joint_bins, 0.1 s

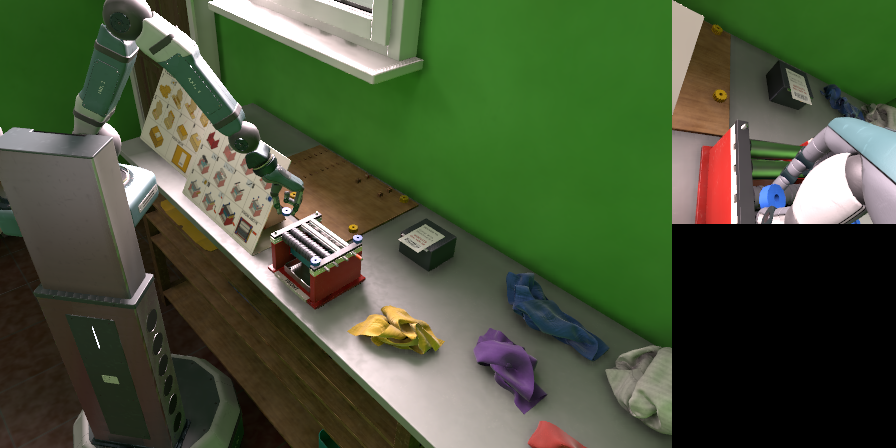R joints 84 18 128 1 -4, 118 -460 1048, -5 8 -100, 15 -98 -8, 10, tips 15 29 125, 16 62 126, 7 45 63. Torso joints 747. Base. Camera -1051 -747 1890, 80 11 -59, 15 -99 2

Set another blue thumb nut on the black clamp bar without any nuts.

130 131 135 112 116 0 128 128 128 128 128 128 128 128 128 128 128 128 128
